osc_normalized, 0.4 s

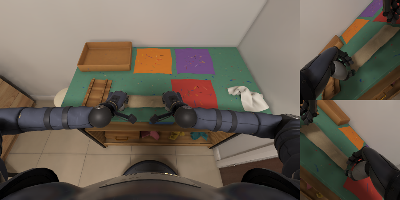R 438 -79 846, 22 0 -97, 95 21 22, 16, tips 15 31 124, 21 62 126, 4 62 125, -13 63 122, -28 65 109. L 439 127 845, 22 0 -97, -95 21 -22, 16, tips 15 -32 125, 21 -63 126, 4 -63 125, -12 -62 122, -28 -64 110. Base. Head 0 58. Camera 119 0 1405, 53 0 -85, 0 -100 0

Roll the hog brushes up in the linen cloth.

[0.001, -0.001, 0.007, 0.001, 0.023, 0.000, 0.58, 0.000, -0.020, 0.001, 0.000, 0.025, 0.000, 0.000, 0.025, 0.000, 0.000, 0.025, 0.000, -0.001, 0.025, 0.000, -0.004, 0.004, 0.011, 0.001, 0.023, -0.001, 0.58, -0.002, 0.024, 0.000, -0.002, -0.023, 0.001, 0.000, -0.016, 0.001, 0.000, -0.025, 0.000, 0.000, -0.026, 0.000, 0.000, 0.000, 0.000, 0.000, 0.000]
